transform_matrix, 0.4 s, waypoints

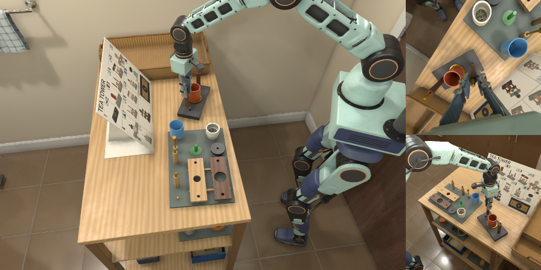R 649 38 135, 0 0 -100, 17 98 0, 18. Base. Camera 308 851 969, 19 -58 -79, -95 -31 0
matrix: -0.985 0.173 0.003 0.649 0.173 0.985 -0.003 0.038 -0.004 -0.003 -1.000 0.135; gripper: 0.018
base: 0.000 0.000 0.000

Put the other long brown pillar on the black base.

matrix: -0.985 0.173 0.004 0.643 0.173 0.985 -0.002 0.039 -0.004 -0.002 -1.000 0.133; gripper: 0.012
